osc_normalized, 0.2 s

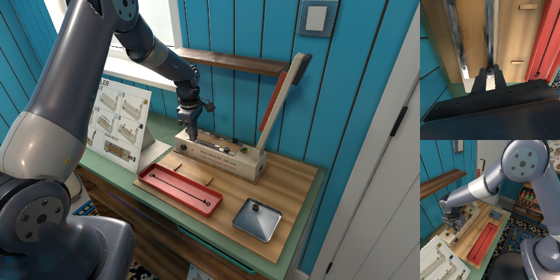R 545 -215 105, 0 0 -100, -96 30 0, 19. Base. Camera -168 -311 600, 81 4 -59, 1 -100 -6

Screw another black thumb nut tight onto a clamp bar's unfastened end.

[0.000, 0.000, -0.003, 0.000, 0.001, -0.708, 0.72, 0.000, 0.000, 0.000]
